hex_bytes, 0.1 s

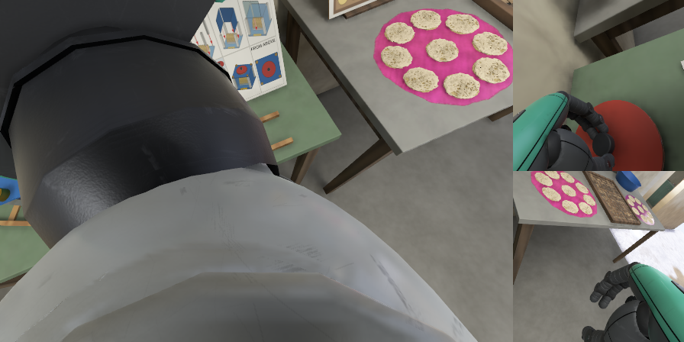R 474 217 -190, -1 100 1, 46 -1 89, 31, tips 15 24 124, 23 70 125, 7 70 125, -10 40 66, -22 39 59. L -170 465 700, -6 100 -8, -66 -10 -75, 25, tips 15 -26 125, 24 -66 126, 6 -66 126, -10 -40 66, -21 -39 59. Base. Head 57 69. Camera 502, -9 95 31, 100 9 0

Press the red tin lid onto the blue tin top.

800800800800800800AE2800800800800800800800800800800800800800800800800800800800800800E7D80C7B67E87F581C7F380081D7F48008007E680A8017DE800800800800800
